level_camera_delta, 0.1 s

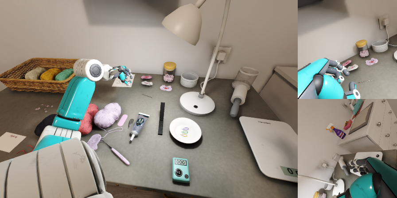R 273 140 55, -25 -10 96, 86 43 27, 63, tips 10 -8 81, 14 69 82, 3 70 83, -8 70 80, -19 69 68. L -66 263 414, 58 80 11, -10 20 -97, 6, tips 11 -20 72, 11 -43 73, 4 -29 49, -6 -26 44, -14 -26 39. Camera 398, 0 65 76, 100 0 0

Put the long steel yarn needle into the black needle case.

R500500500500500500500 L513523522500506518501t500500500i500500500m500500500r499500500l500500500
